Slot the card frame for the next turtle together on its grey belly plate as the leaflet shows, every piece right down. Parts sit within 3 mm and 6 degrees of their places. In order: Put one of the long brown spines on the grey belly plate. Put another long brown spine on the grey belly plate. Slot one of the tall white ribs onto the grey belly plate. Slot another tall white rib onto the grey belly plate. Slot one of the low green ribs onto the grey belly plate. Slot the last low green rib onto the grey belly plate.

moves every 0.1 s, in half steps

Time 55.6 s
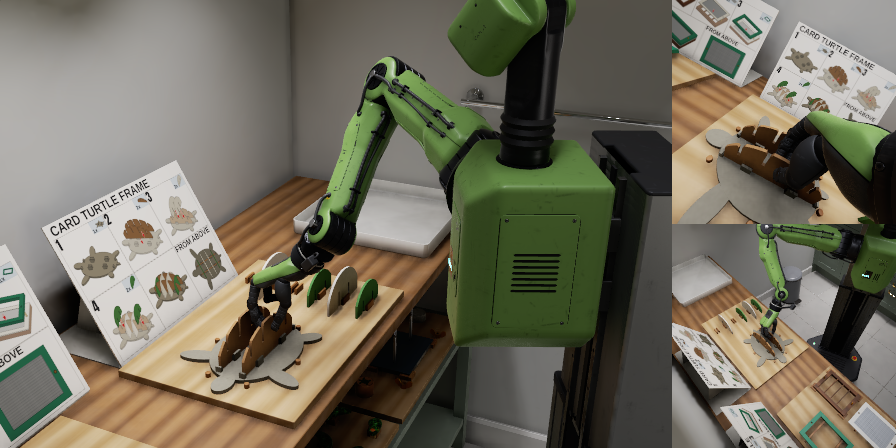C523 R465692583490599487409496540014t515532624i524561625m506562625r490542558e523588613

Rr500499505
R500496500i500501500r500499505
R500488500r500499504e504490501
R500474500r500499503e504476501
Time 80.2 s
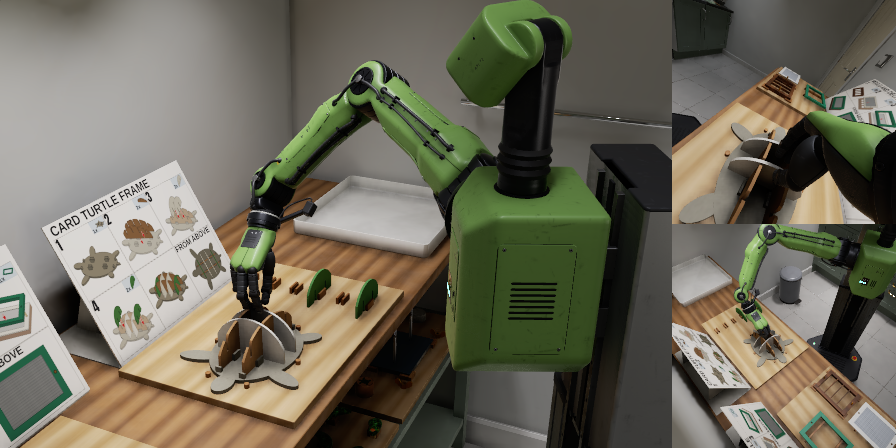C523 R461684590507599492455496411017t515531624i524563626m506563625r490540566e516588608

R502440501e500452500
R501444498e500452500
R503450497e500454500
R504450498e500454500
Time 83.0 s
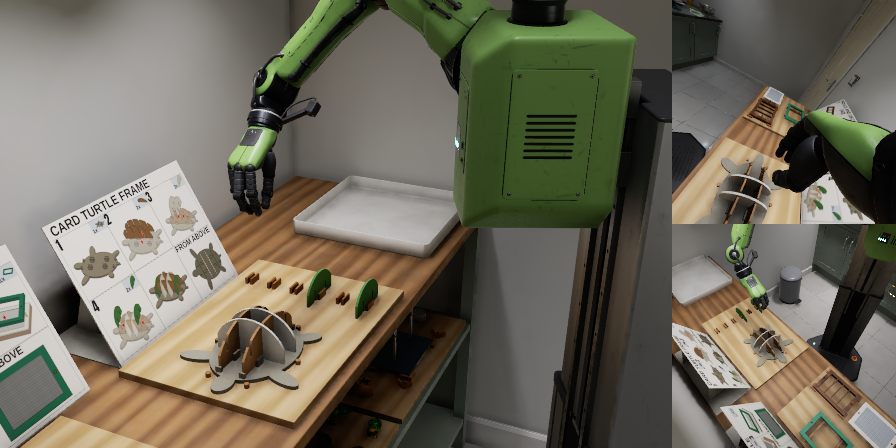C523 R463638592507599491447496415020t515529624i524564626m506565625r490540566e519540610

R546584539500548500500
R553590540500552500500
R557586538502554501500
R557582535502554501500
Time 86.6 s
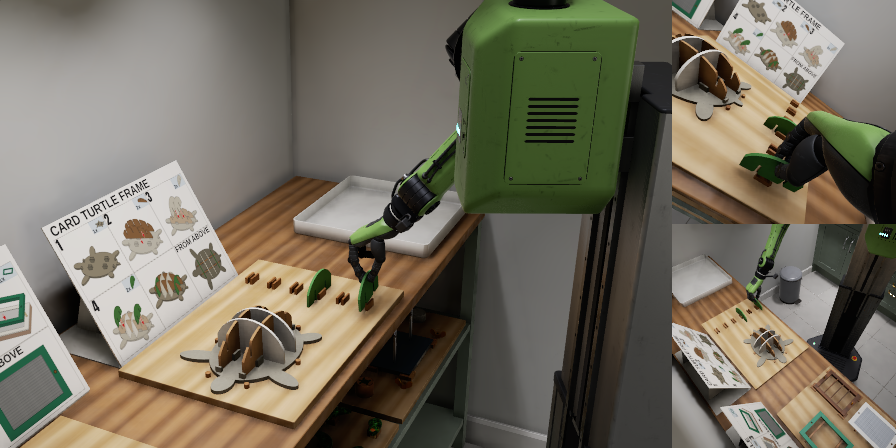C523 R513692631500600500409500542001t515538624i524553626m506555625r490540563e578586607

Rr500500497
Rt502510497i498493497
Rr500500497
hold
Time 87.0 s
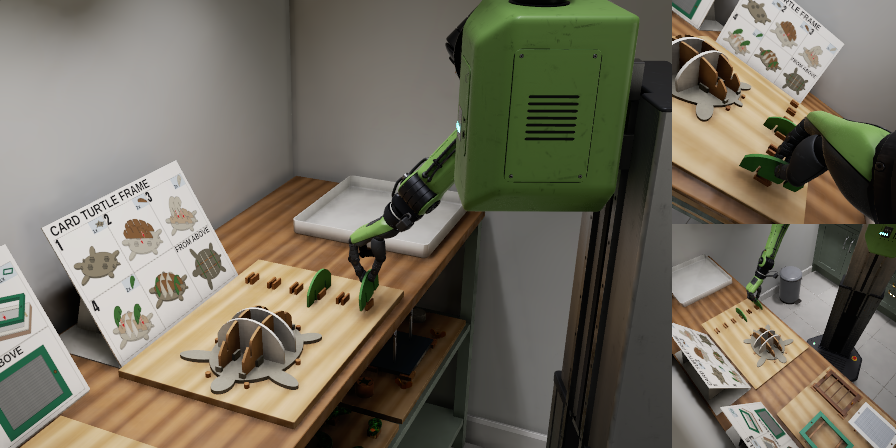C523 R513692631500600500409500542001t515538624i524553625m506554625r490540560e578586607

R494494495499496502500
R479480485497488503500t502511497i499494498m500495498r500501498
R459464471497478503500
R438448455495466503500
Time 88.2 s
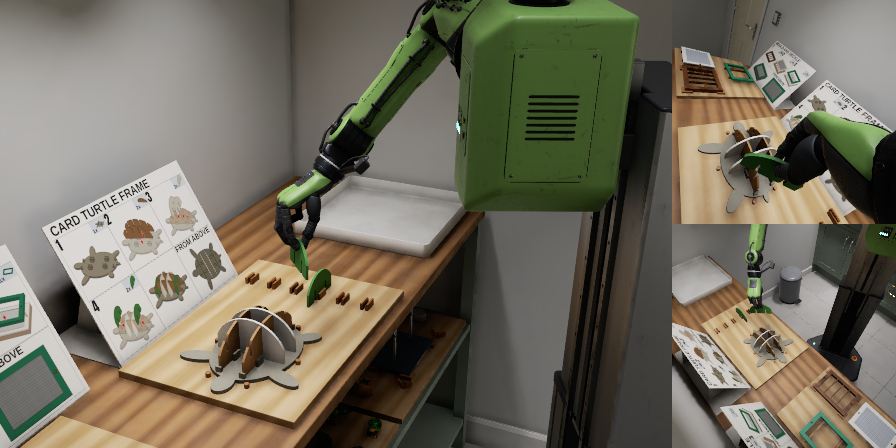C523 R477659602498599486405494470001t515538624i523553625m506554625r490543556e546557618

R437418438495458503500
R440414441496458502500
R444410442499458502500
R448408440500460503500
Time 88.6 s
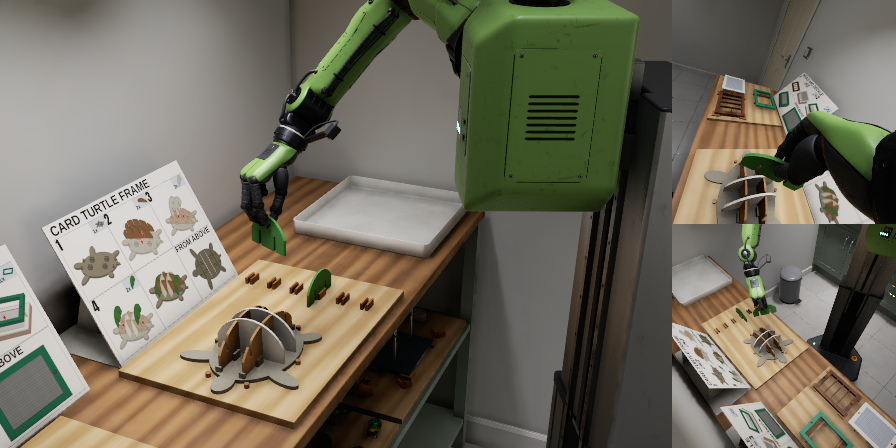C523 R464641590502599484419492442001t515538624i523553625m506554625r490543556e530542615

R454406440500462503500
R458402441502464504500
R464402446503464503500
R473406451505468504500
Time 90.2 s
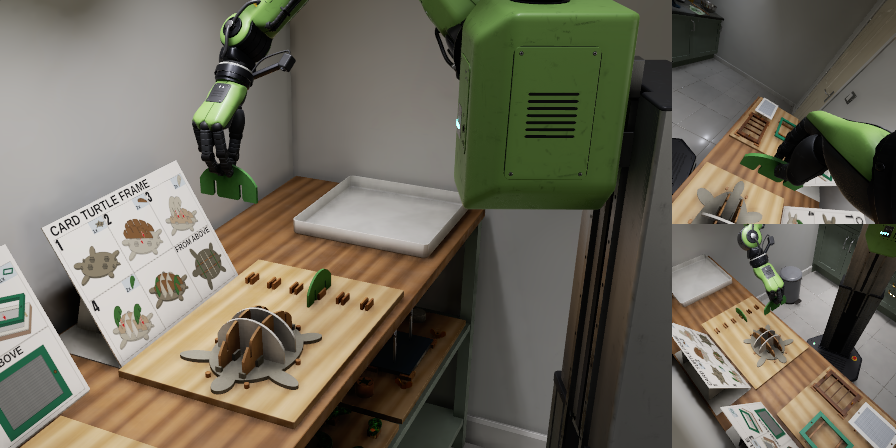C523 R452611570504600497453499412001t515538624i523553625m506554625r490543556e512515600

hold
hold
hold
Re501504498
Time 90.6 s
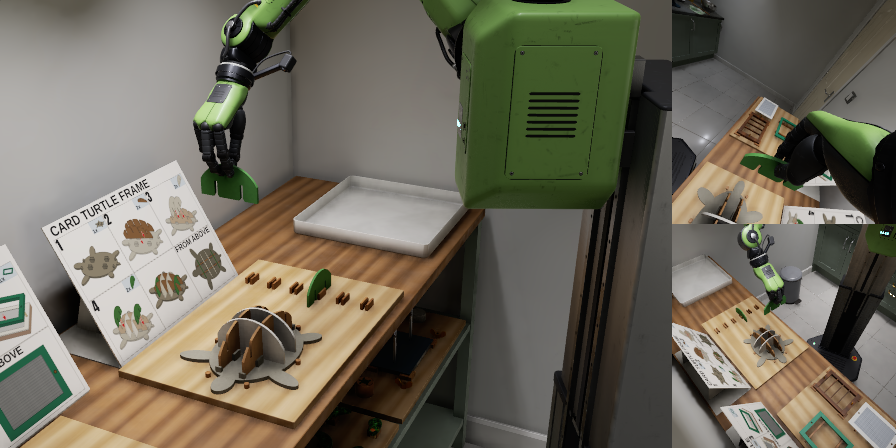C523 R452611570504600497452499412001t515538624i523553625m506554625r490543556e512515600

R498506499e501510498
R498514499e500516500
R500522500e500524500
R500530500e500530500
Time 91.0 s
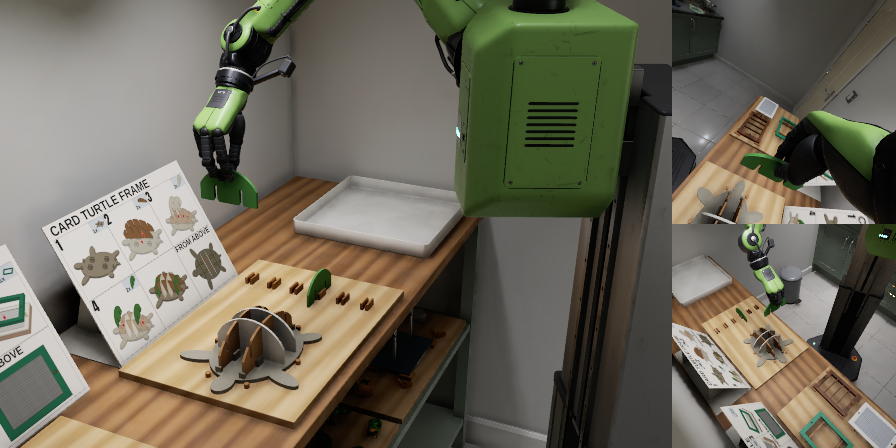C523 R452614570504600497453499412001t515538624i523553625m506554625r490543556e512518599

R500538500e500538500
R498544499e500542500
R498550499e500546500
R500556497e497548500
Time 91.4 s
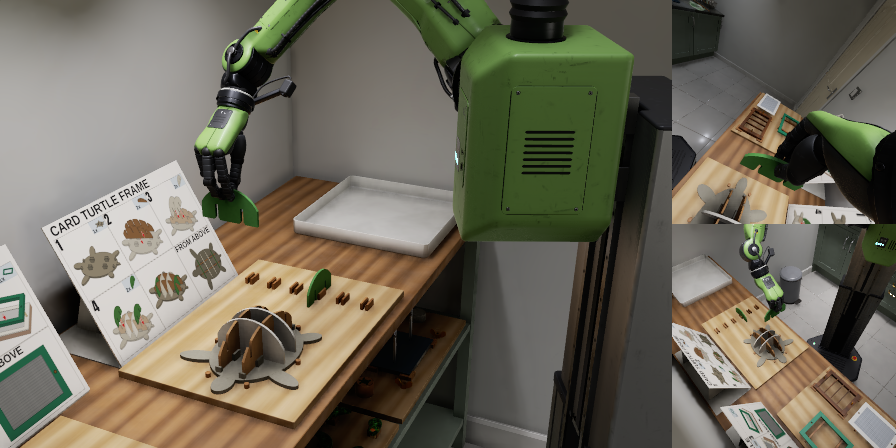C523 R452623570504600497452499412001t515538624i523553625m506554625r490543556e512527600

R501552498e499548502
R498548499e500546500
R497548500e500546500
R498546499e500546500
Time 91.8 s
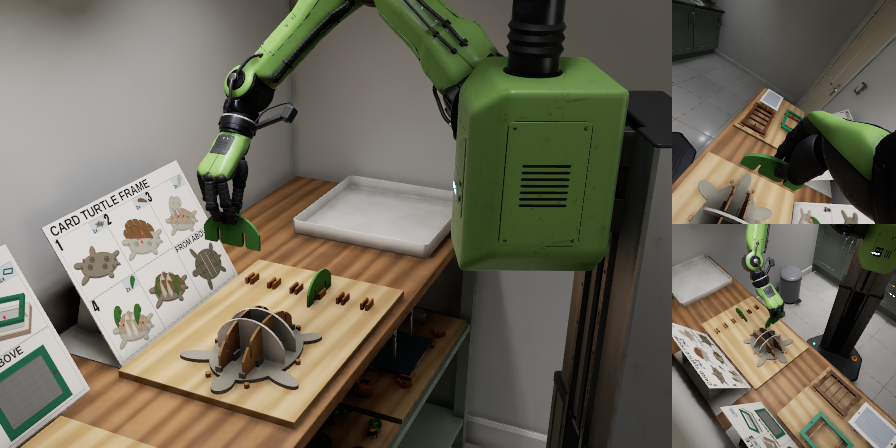C523 R452634570504600497452499412001t515538624i523553625m506554625r490543556e512538600

R497544500e500546500
R497548500e500546500
R498550499e500546500
R500550497e500546500
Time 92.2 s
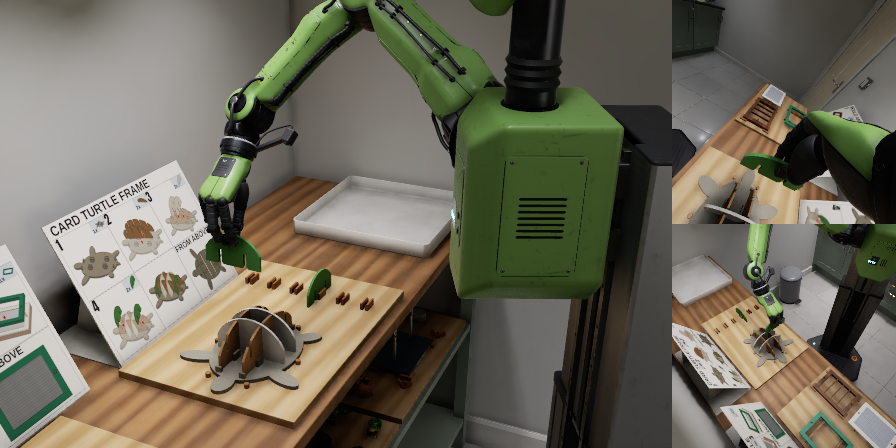C523 R452644570504600497452499412001t515538624i523553625m506554625r490543556e512548600

R498544499e500544500
R498544499e500544500
R497546500e500546500
R498548499e500546500
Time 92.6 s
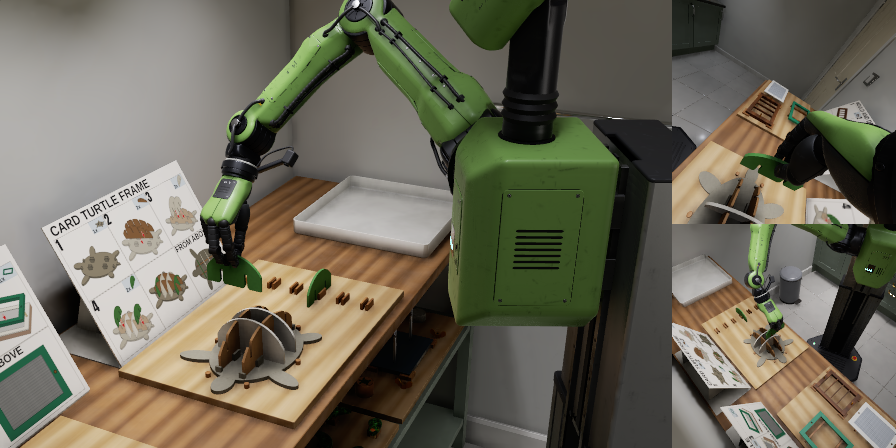C523 R452654570504600497452499412001t515538624i523553625m506554625r490543556e512558600

R498548499e500546500
R498548499e500546500
R498548499e500546500
R498546499e500546500
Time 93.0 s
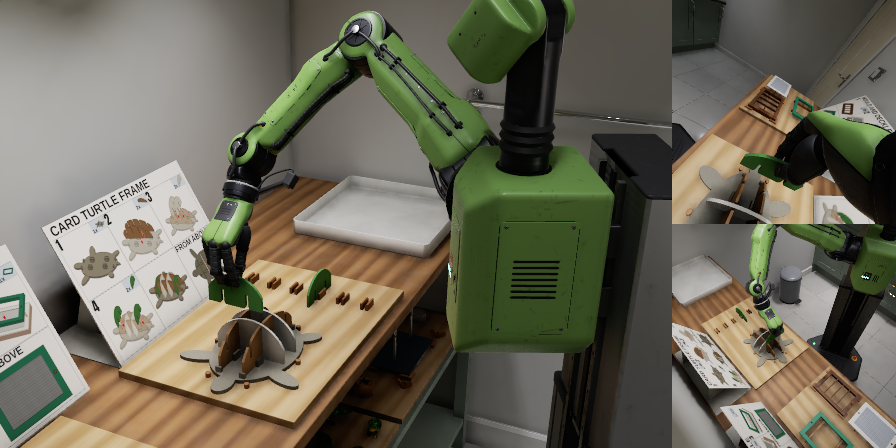C523 R452664570504600497452499412001t515538624i523553625m506554625r490543556e512568600

R498546499e500546500
R498548499e500546500
R498548499e500546500
R498548499e500546500
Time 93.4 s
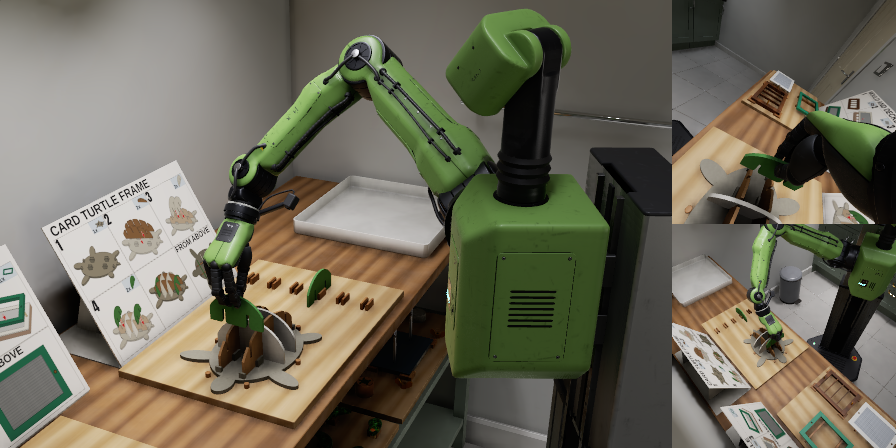C523 R452674570504600497452499412001t515538624i523553625m506554625r490543556e512578600

R498546499e500546500
R498546499e500546500
R497546500e500546500
R497548500e500546500
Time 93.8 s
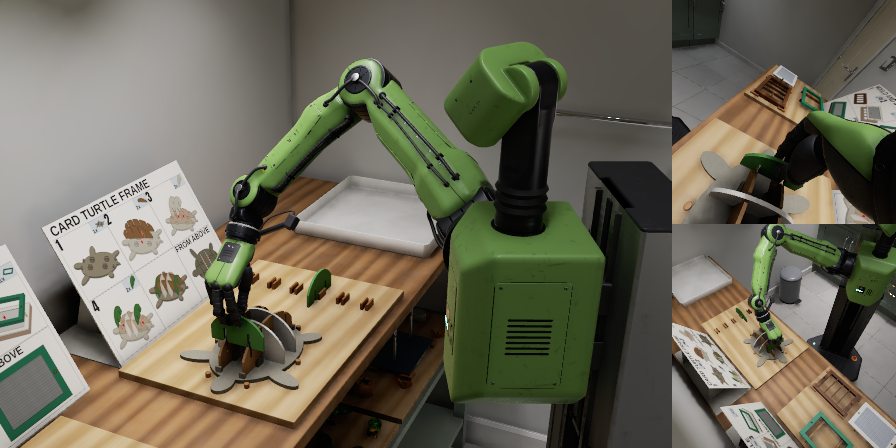C523 R452684570504600497452499412001t515538624i523553625m506554625r490543556e512587600

R498546499e500546500
R498542499e500544500
R498534499e503540500
R498526499e501532498
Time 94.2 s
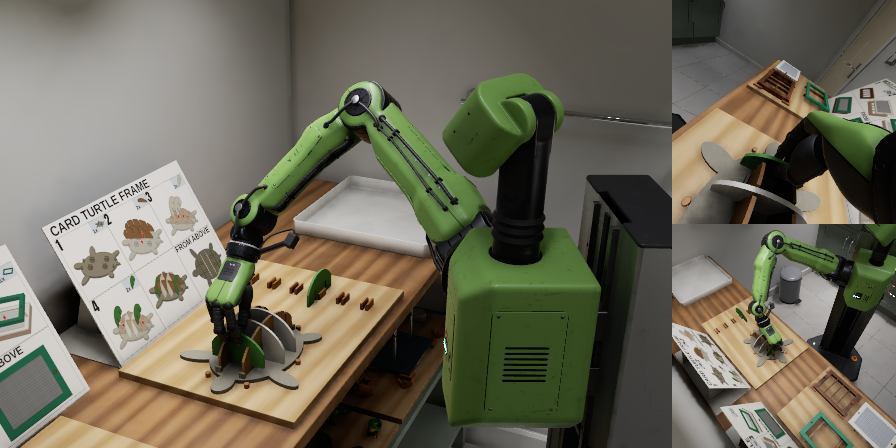C523 R452693570504600497452499412001t515538624i523553625m506554625r490543556e512597599

R501518498e500520500
R501510498e500510500
hold
hold
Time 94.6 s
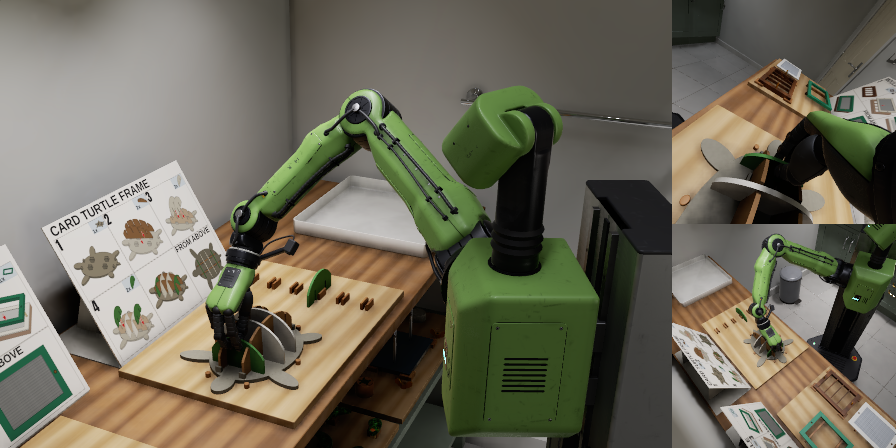C523 R452695570504600497453499412001t515538624i523553625m506554625r490543556e512599599

hold
R502502501t502509497m500496498
Rt501503499i500498499m500499499
R502502501t500499500i500501500m500501500
R502502501t500498500i500502500m500502500
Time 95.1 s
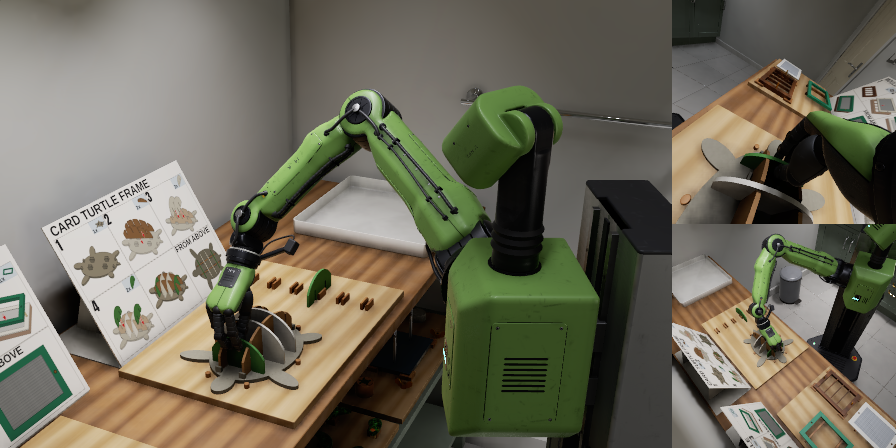C523 R452695570504600497453499412003t515537625i524554625m506555625r490543556e512600600

R502502501500500500500t500497500i500503500m500503500
Rt500496500i500504500m500504500
Rt500495500i500508500m500506500r500498504
Rr500499505
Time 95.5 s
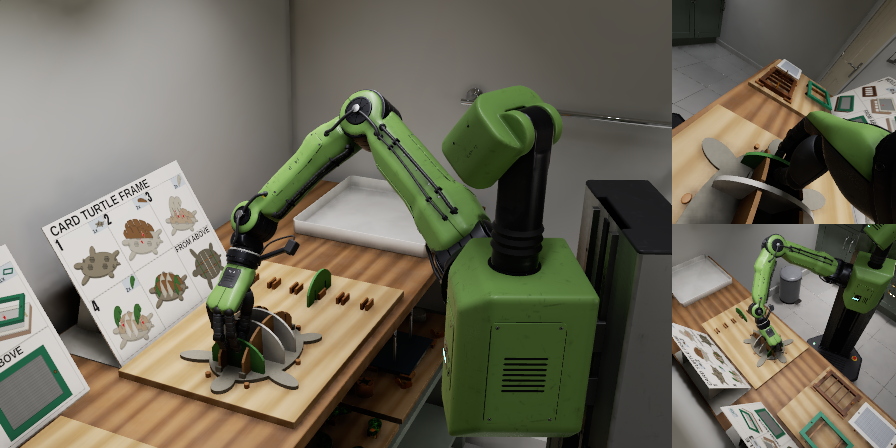C523 R452695570504600496453499412013t515532625i524560625m507560625r490542558e512600600

R500500500500500500500r500499505
R500498500m500502500r500499506
R500494500r500499505
R501486498r500499504e500486500
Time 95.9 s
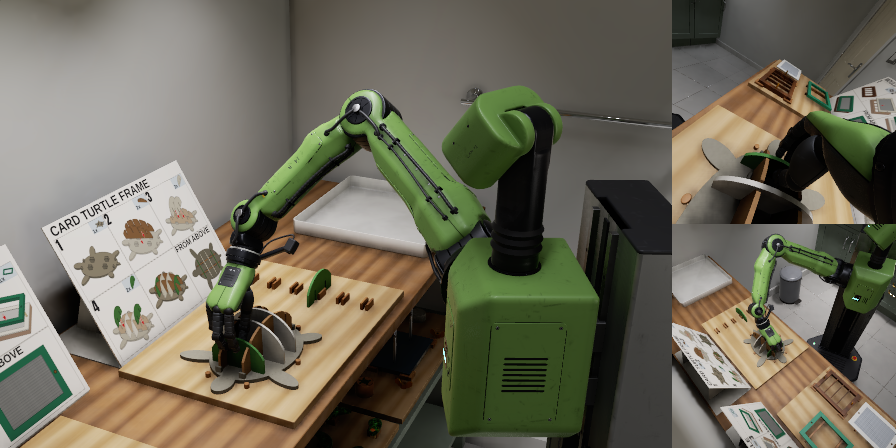C523 R452695570504600496453498412017t515531624i524563625m507563625r490540565e513600600

R501474498e500472500
R501464498e500462500
R500458500e500460500
R500448500e501454498
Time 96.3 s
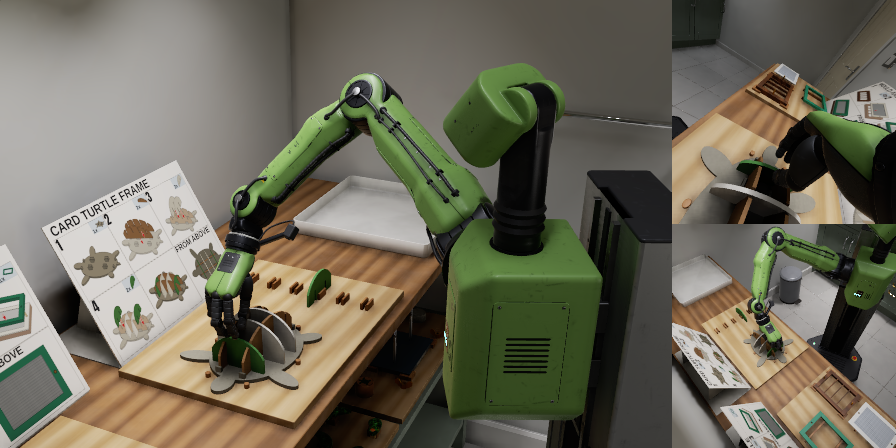C523 R452686570504600496453499412017t515531624i524563625m507563625r490540566e512592600

R500442500e503452500
R503446500e501452498
R503452500e500454500
R503454500e500454500
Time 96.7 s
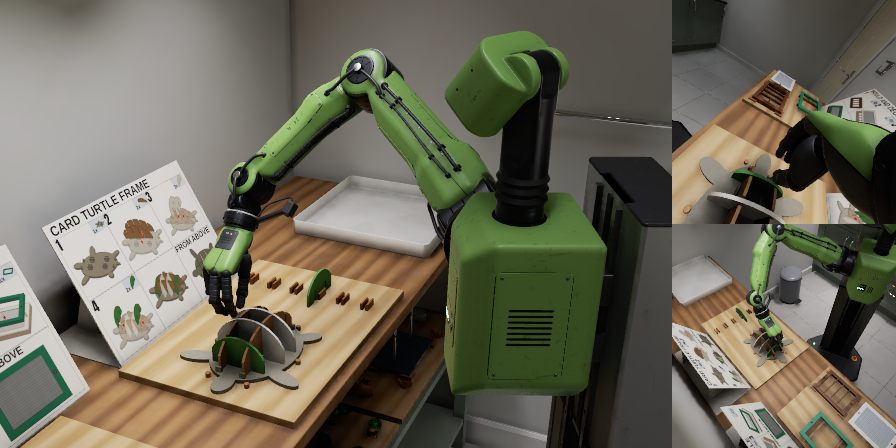C523 R452675570504600496453498412017t515531624i524563625m507563625r490540566e513582600

R502452501e500454500
R503452500e500454500
R503454500e500456500
R503454500e500456500
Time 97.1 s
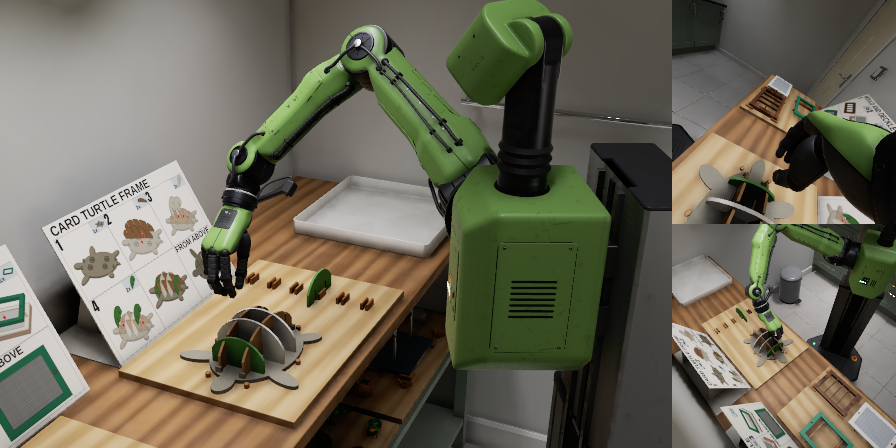C523 R452665570504600496453498412017t515531624i524563625m507563625r490540566e513572600

R502452501e500454500
R502452501e500454500
R503452500e500454500
R503452500e500454500
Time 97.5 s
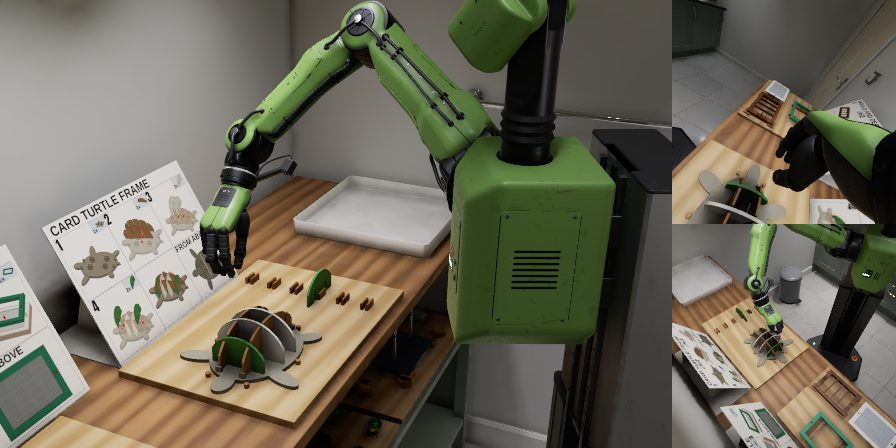C523 R452655570504600496453498412017t515531624i524563625m507563625r490540566e513562600

R503452500e500454500
R503452500e500454500
R503454500e500454500
R503454500e500456500
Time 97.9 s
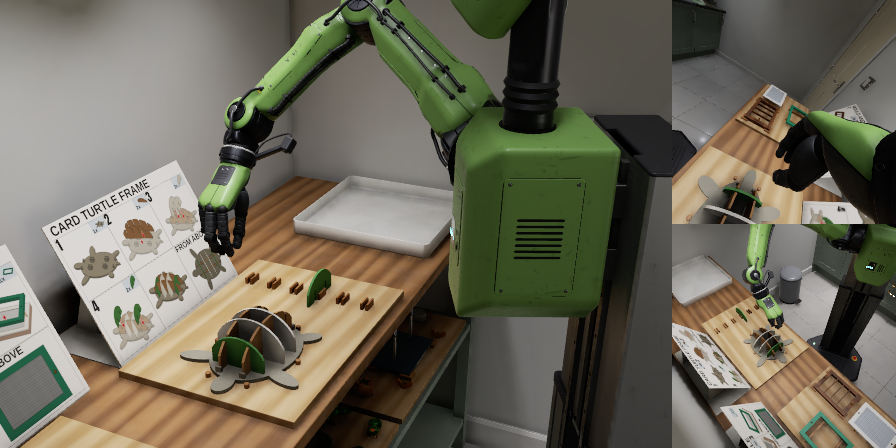C523 R452645570504600496453498412017t515531624i524563625m507563625r490540566e513552600

R502460501e499456502
R502468501e497462500
R501480498e497476500
R501490498e500492500
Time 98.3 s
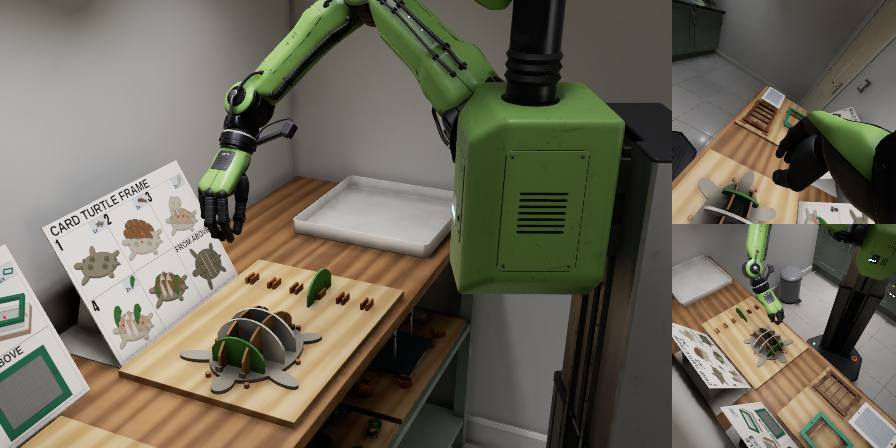C523 R452640570504600496453499412017t515531624i524563625m507563625r490540566e512544600

hold
hold
hold
R499520517500512500500t500498500i500503500m500502500
R499546536497524500500
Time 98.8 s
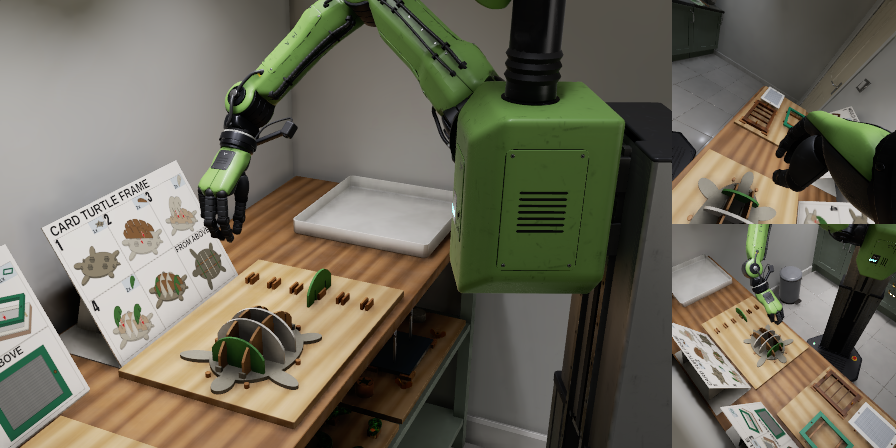C523 R452641571504600496450499413018t515530624i524563625m507563625r490540566e513545601

R502572557496538502500i500502500
R509586570497548503500
R516590577500552503500
R523584575502554504500
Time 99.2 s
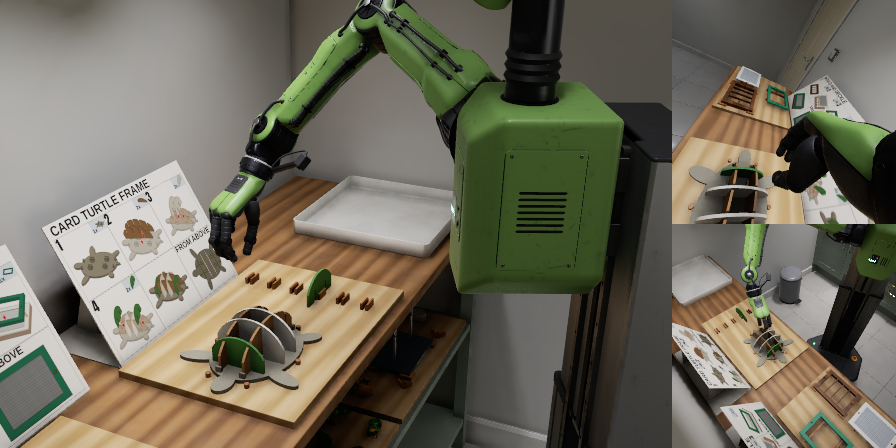C523 R454658585501600493425496434021t515529624i524565625m507565625r490540566e520559609

R527580573503554503500
R532574574505554504500
R536570575507554504500
R542566575507554504500
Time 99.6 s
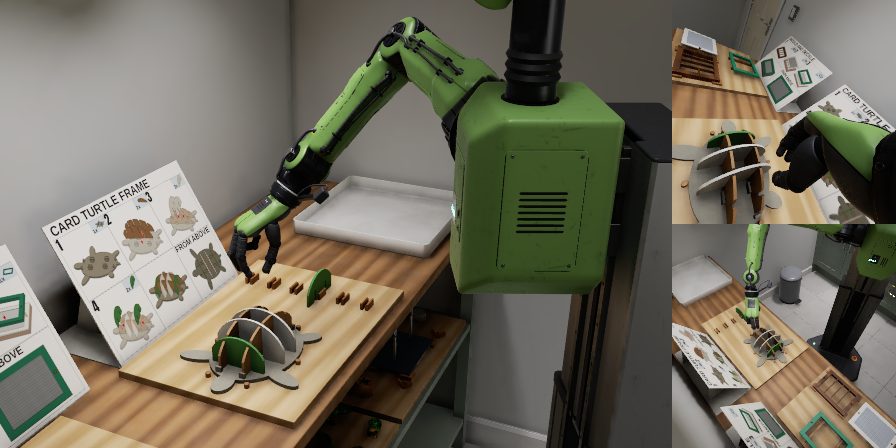C523 R460674601496600496406495468021t515529624i524565625m507565625r490540566e532573616

R544558574507552501500
R548554573509552502500
R551550572509552502500
R553546571509552502500
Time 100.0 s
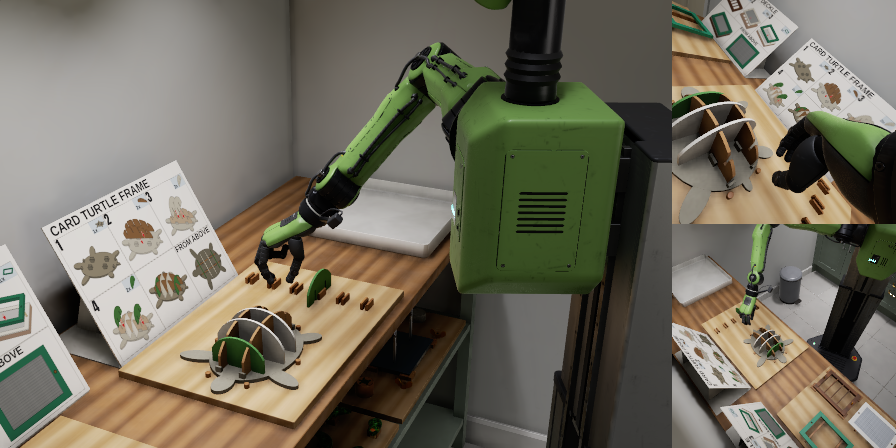C523 R470686617494600503400494505021t515529624i524565625m507565625r490540566e545584618

R552540568507550501500
R549534560506544502500
R538526545504534501500
R528516532504524501500
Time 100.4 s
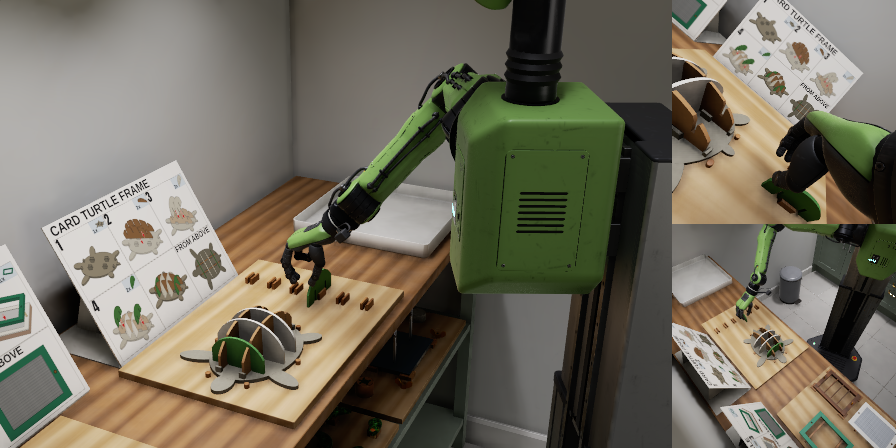C523 R480693630495599508407492536021t515529624i524565625m507565625r490540566e555593618

R515508516503512500500
R506502505
R500500500
R498500499500500500500
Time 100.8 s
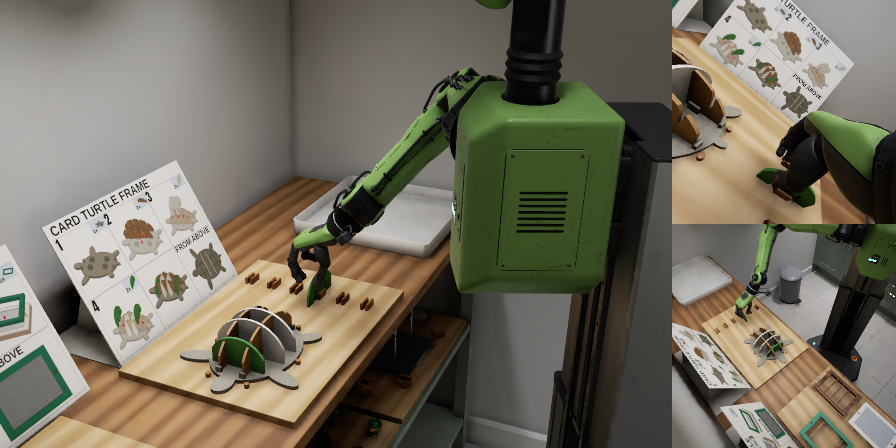C523 R482694632495599510409491541021t515529624i524565625m507565625r490540566e557594617

hold
R502500504t500503500i500497500m500497500
R512504523505502497500t501505499i500498500m500499500
R522506542509502492500t500504500i500497500m500498500
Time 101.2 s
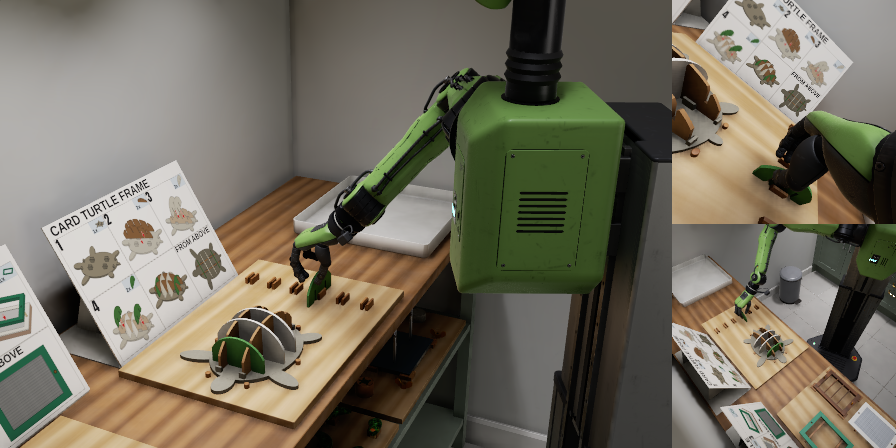C523 R484695635497599512409492542016t515532624i524563625m507563625r490540566e557594617

R524506546508502494500t500505500i500495500m500496500
R517504536504502495500
R510502519t500504500i500495500m500496500
Rt500504500i500495500m500496500
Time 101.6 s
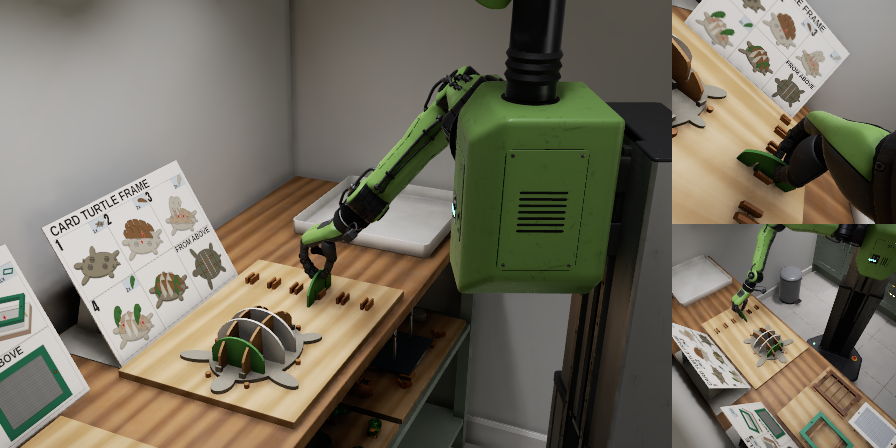C523 R487696642500599515410493542007t515536624i524558625m507559625r490540566e557594617

Rt500504500i500495500m500496500
Rt500504500i500495500m500496500
Rt500501500i500497500m500495500
Rt500500499i500500499m500498500
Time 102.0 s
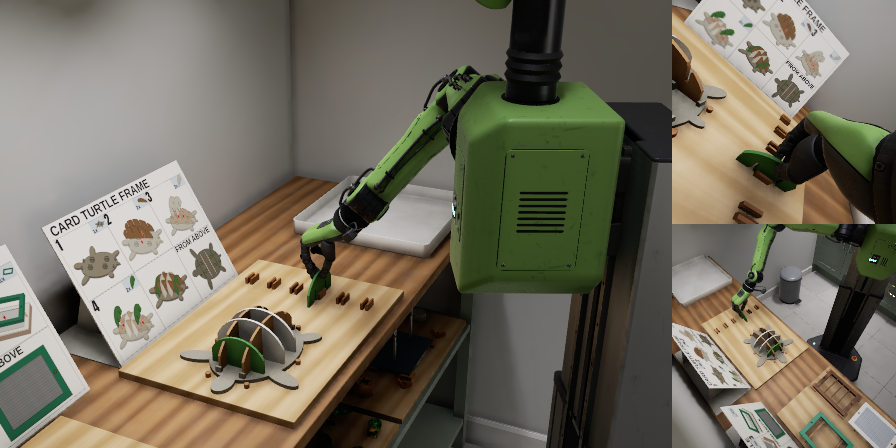C523 R487696642500599515410493542002t515537625i524554626m507555626r490540566e556593617

Rt501506498i499497499
Rt501511496i499496498m499498498r500500498
Rt501514496i499494498m499496498r500500497
R501500498m499496497
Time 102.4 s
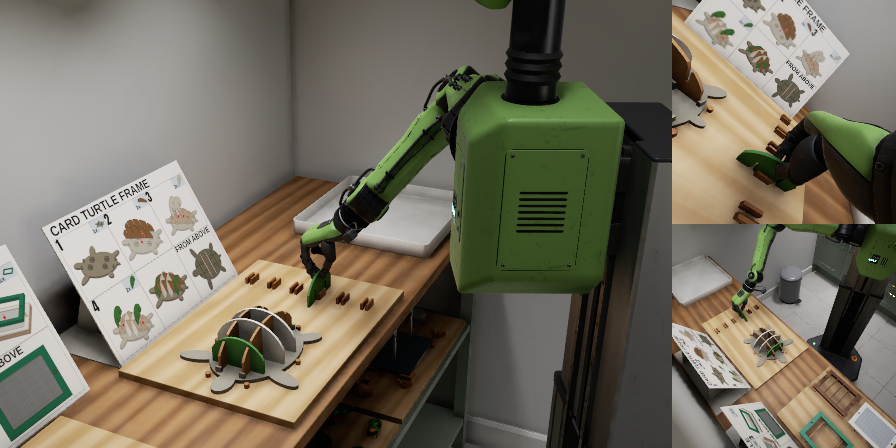C523 R487696642500599515410493542001t515539624i524554625m506555625r490540563e556593617

Rr500500497
Rt501511496i498494498m500495497r500500497
Rm500495498
Ri498493498r500500497
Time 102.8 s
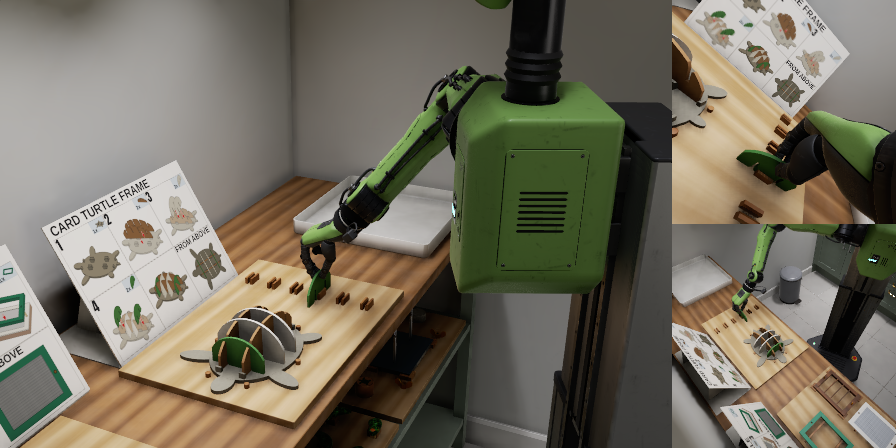C523 R487696642500599515410493542001t515539624i524555626m506556625r490540560e557594617

R500496500
R500484500e501486498
R500472500r500501498e501474498
R501468498e501470498
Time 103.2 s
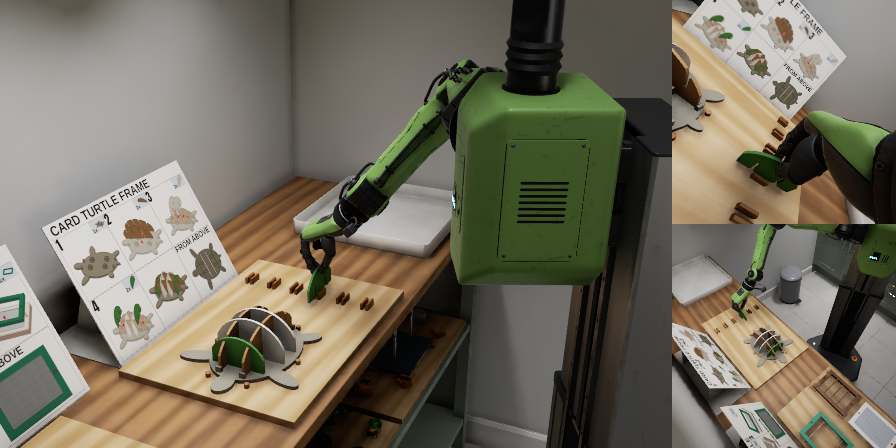C523 R487692642500599515410493542001t515539624i524554626m506555625r490541558e557591617

R501480498e501482498
Rr500501499
hold
hold
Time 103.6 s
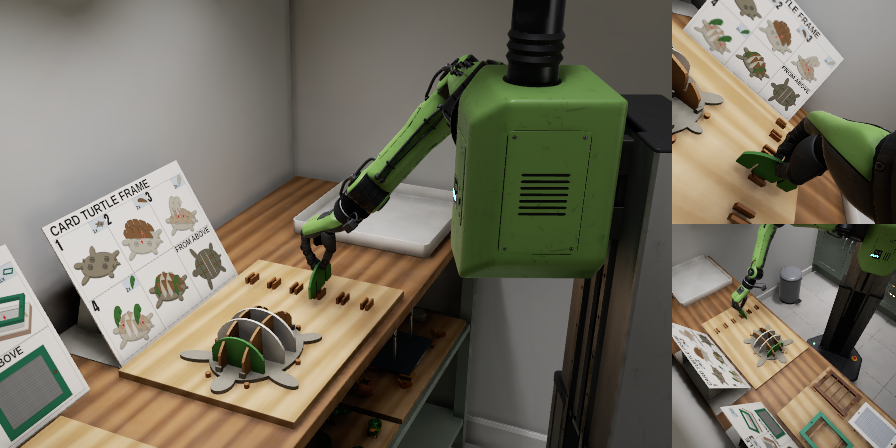C523 R487691642499599515410493542001t515539624i524554626m506555625r490542556e557588617

Rr500501499
hold
R492496491501492498500
R483494480500480497500
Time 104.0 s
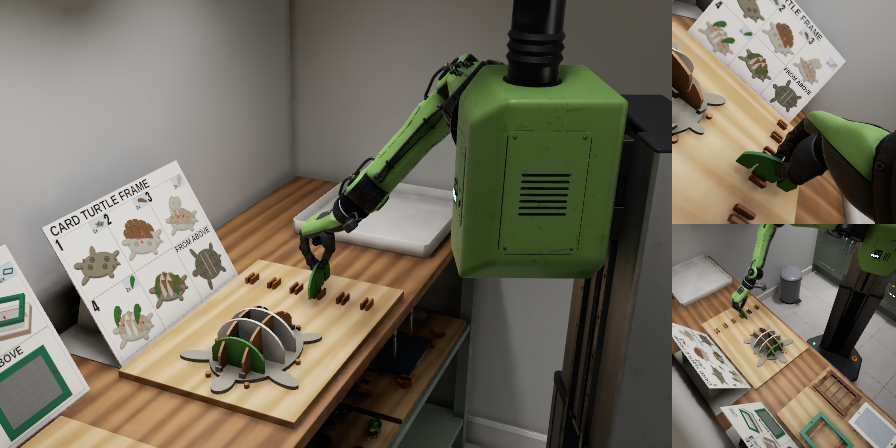C523 R486690641499599515408494538001t515539624i524554626m506555625r490543556e556588617

R472490468497464497500
R467484459497454497500
R464480453497448497500
R465476449497446497500
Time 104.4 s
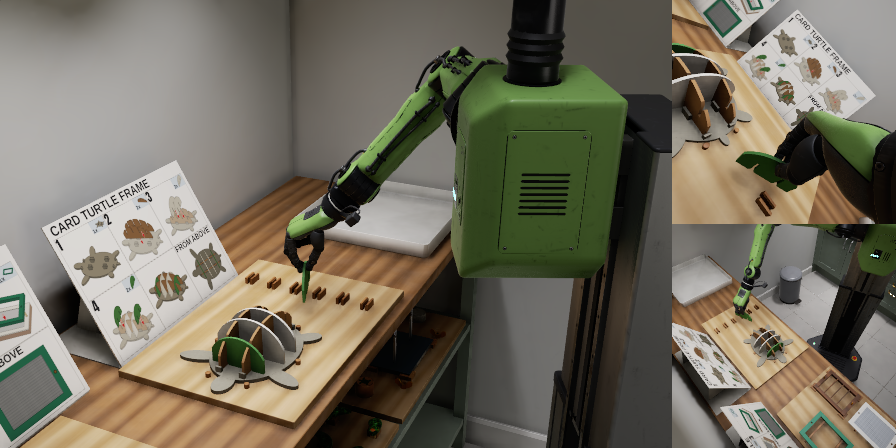C523 R479687632497599513400496506001t515539624i524554626m506555625r490543556e553585618

R469474450496446499500
R472472450497446500500
R473468451496446502500
R475466450496446502500
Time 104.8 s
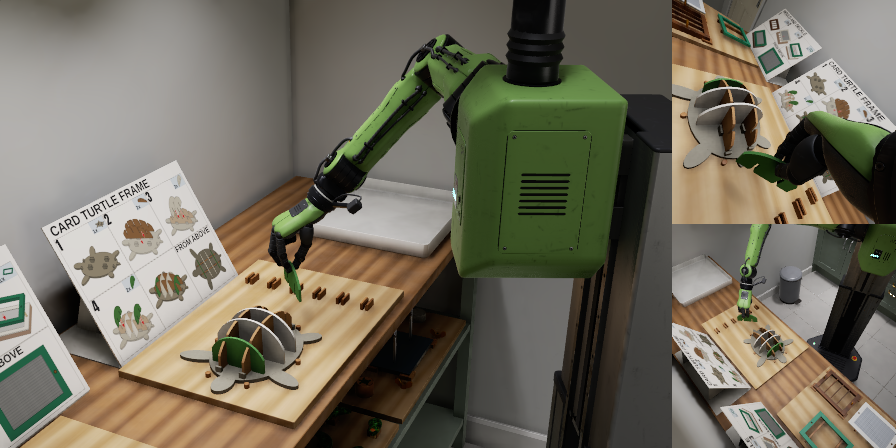C523 R473681621492599508406496467001t515539624i524554626m506555625r490543556e546580618

R477464449496446502500
R482464448497446500500
R483460449499448502500
R484458447497448503500
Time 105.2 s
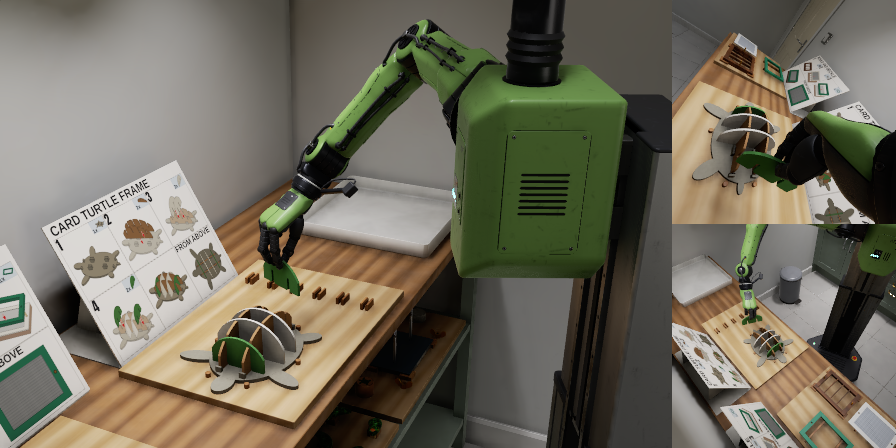C523 R469673610489599503426494433001t515539624i524554626m506555625r490543556e538573617

R486458449497450503500
R486462454499454502500
R491468464499462502500
R494476474499472502500
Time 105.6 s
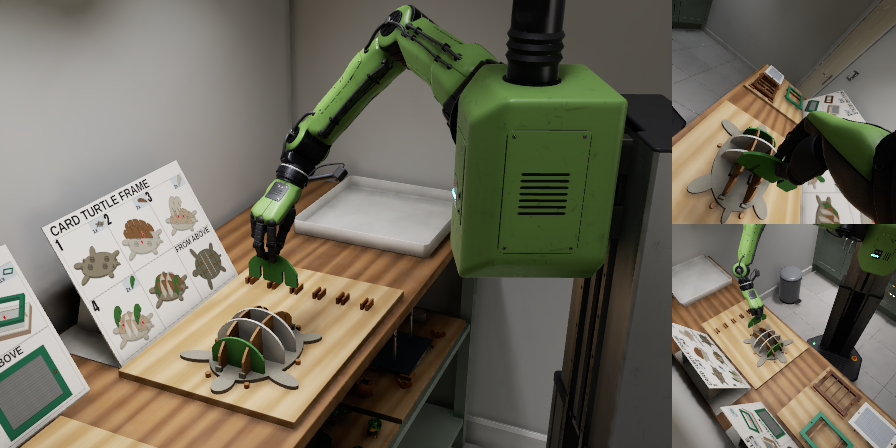C523 R466665601487599499450492414001t515539624i524554626m506555625r490543556e530566615

R497486485499484502500
hold
R501498498498498499500
hold
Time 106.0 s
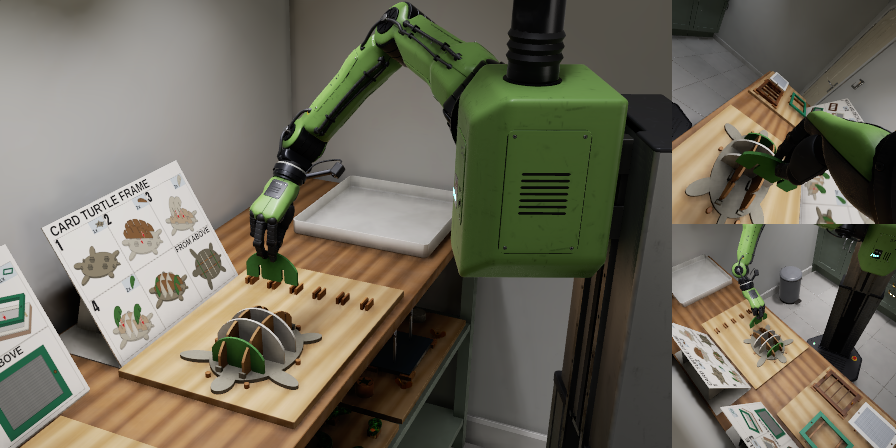C523 R466664600487599498454492411001t515539624i524554626m506555625r490543556e528565615

hold
hold
R498506499e500506500
R500518500e500518500
R500532500e500532500
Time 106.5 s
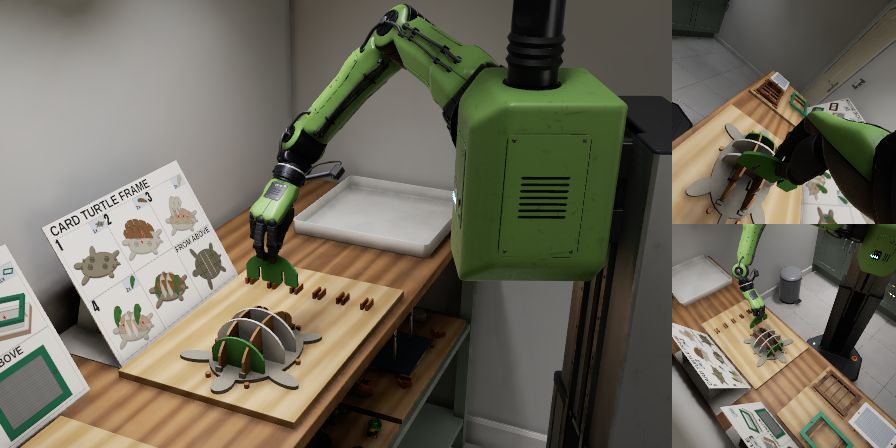C523 R466666600487599498454492411001t515539624i524554626m506555625r490543556e528566614

R499544502e500540500
R497556500e500548500
R498558499e502548501
R498554499e502548501
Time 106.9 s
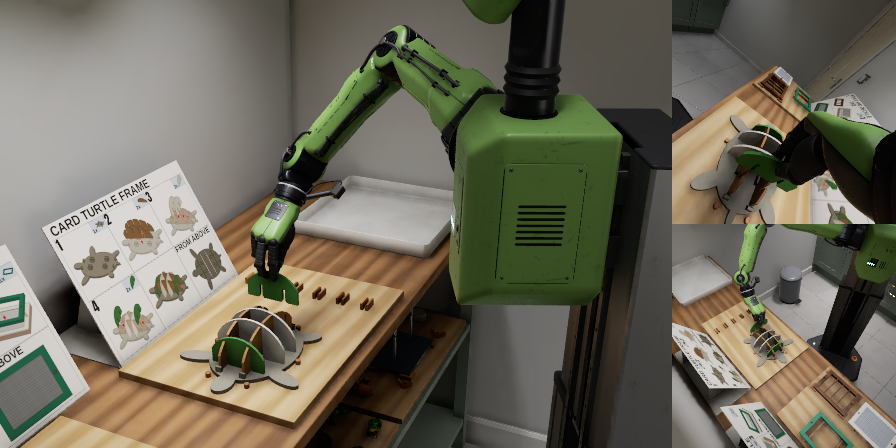C523 R467676600487599499454493412001t515539624i524554626m506555625r490543556e528576615

R497550500e500546500
R494548500e500546500
R494548500e500544500
R496550499e500546500
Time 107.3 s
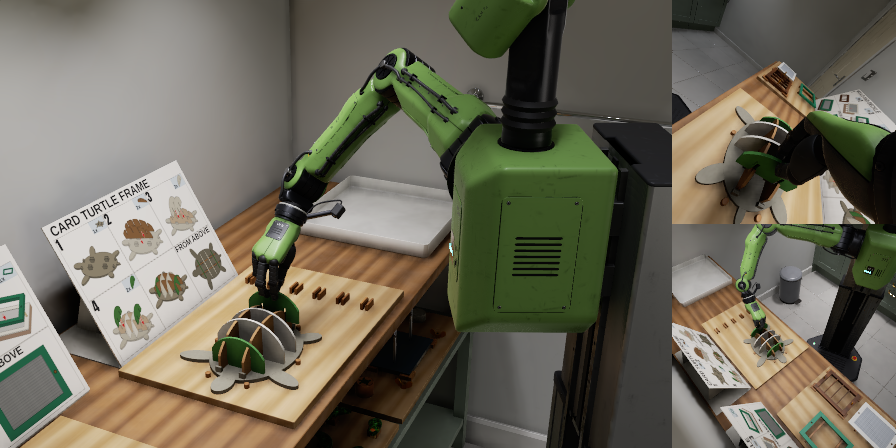C523 R467686600487599499454493412001t515539624i524554626m506555625r490543556e528586615

R497548500e500546500
R497540500e500544500
R497524500e500532500
hold
